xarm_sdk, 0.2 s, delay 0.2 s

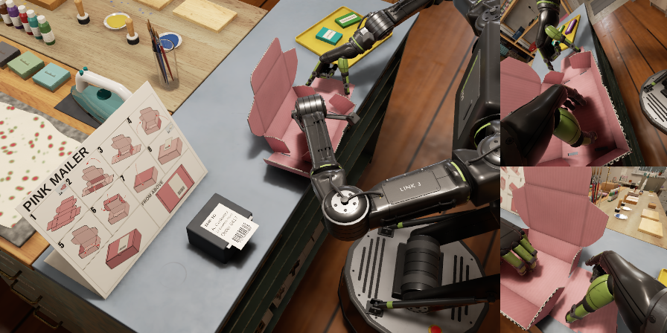R 438 -178 913, 2 50 -86, 100 -3 0, 72, tips 15 -13 123, 15 104 124, 6 43 74, -10 40 66, -21 39 60. L 433 14 891, -2 9 -100, -7 99 9, 63, tips 15 -9 125, 20 -82 126, 5 -93 127, -13 -85 121, -27 -84 111. Base. Camera 341 941 1955, 18 -59 -79, -96 -28 -1
right.set_servo_cartesian([437.8, -177.7, 913.0, 179.8, -30.1, 88.6])
right.set_gripper_position(633)
right.move_thumb(14.8, -12.7, 122.8)
right.move_index(15.4, 104.4, 124.2)
right.move_middle(5.9, 43.3, 74.1)
right.move_ring(-10.1, 40.2, 66.2)
right.move_little(-21.2, 38.9, 59.8)
left.set_servo_cartesian([432.7, 14.2, 890.5, 174.9, -0.7, -175.8])
left.set_gripper_position(556)
left.move_thumb(15.3, -9.4, 124.6)
left.move_index(20.4, -81.6, 125.6)
left.move_middle(4.8, -92.9, 127.3)
left.move_ring(-12.6, -85.1, 121.3)
left.move_little(-26.5, -84.0, 110.6)
base.move(0.0, 0.0, 0.0)

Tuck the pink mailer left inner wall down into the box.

right.set_servo_cartesian([438.4, -171.7, 935.5, 179.2, -46.3, 86.1])
right.move_thumb(14.7, -12.6, 122.9)
right.move_index(15.4, 105.1, 124.3)
right.move_middle(5.9, 43.3, 74.0)
right.move_ring(-10.1, 40.1, 66.6)
right.move_little(-20.5, 38.1, 60.2)
left.set_servo_cartesian([445.7, 57.6, 960.8, 178.4, 7.8, -177.4])
left.set_gripper_position(713)
left.move_thumb(15.3, 0.6, 124.6)
left.move_index(21.4, -94.6, 125.6)
left.move_middle(4.1, -95.4, 125.5)
left.move_ring(-12.6, -95.1, 121.3)
left.move_little(-27.5, -96.0, 106.6)
base.move(0.0, 0.1, 0.0)
